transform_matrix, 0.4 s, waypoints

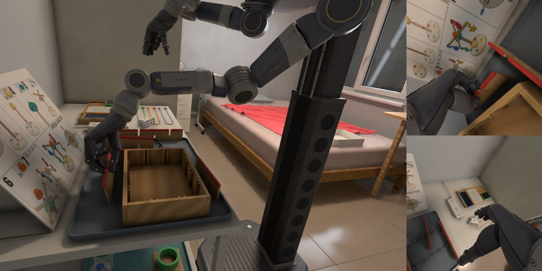R 466 -173 1128, 2 12 -99, 55 -83 -9, 96, tips 15 -12 123, 21 106 124, 4 106 125, -13 107 122, -28 104 102. L 610 132 839, -16 46 -87, -99 -2 17, 0, tips 15 -38 124, 23 -53 125, 6 -54 125, -9 -40 59, -20 -38 55. Base. Camera 545 689 1150, -30 -89 -35, -96 28 10
right matrix: 0.838 0.546 0.024 0.466 0.540 -0.833 0.120 -0.173 0.085 -0.088 -0.992 1.128; gripper: 0.096; thumb: 0.015 -0.012 0.123; index: 0.021 0.106 0.124; middle: 0.004 0.106 0.125; ring: -0.013 0.107 0.122; little: -0.028 0.104 0.102
left matrix: -0.064 -0.986 -0.156 0.610 -0.886 -0.016 0.463 0.132 -0.459 0.167 -0.872 0.839; gripper: 0.000; thumb: 0.015 -0.038 0.124; index: 0.023 -0.053 0.125; middle: 0.006 -0.054 0.125; ring: -0.009 -0.040 0.059; little: -0.020 -0.038 0.055
base: 0.000 0.000 0.000

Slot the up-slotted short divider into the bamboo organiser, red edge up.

right matrix: 0.837 0.546 0.024 0.466 0.540 -0.833 0.120 -0.173 0.086 -0.088 -0.992 1.128
left matrix: -0.137 -0.984 -0.110 0.605 -0.877 0.069 0.475 0.132 -0.460 0.162 -0.873 0.908; thumb: 0.017 -0.052 0.119; index: 0.022 -0.046 0.123; middle: 0.005 -0.047 0.121; ring: -0.010 -0.040 0.058; little: -0.020 -0.037 0.055
